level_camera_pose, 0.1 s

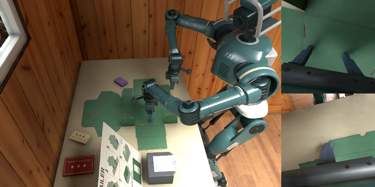R 175 968 1078, -1 100 1, 6 1 -100, 0. L 31 1008 900, -1 100 0, -5 0 100, 85. Base. Camera 1023, -1 69 73, 100 2 0
R544742520499600501506501400000 L508752475499600500495500600085 B500500500

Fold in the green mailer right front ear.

R539739519500600500506501400000 L508756475500600498495502600086
